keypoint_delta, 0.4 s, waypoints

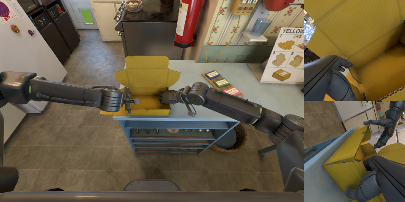R 80 511 378, 0 89 46, -100 -4 8, 25, tips 13 25 103, 18 61 105, 4 63 105, -10 60 102, -23 62 92. L -109 476 354, 13 99 10, 10 8 -99, 81, tips 12 17 100, 17 -93 102, 3 -100 100, -10 -97 98, -23 -95 81. Base. Head 0 52. Camera 1343, 0 80 60, 100 0 0

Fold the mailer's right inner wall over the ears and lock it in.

R501499497484494512533497508t501514497i500489498m500494499r500496500l500496500 L499500501501499499502500499t500502499i501493496m500501500r500497499l500499499 B500500500
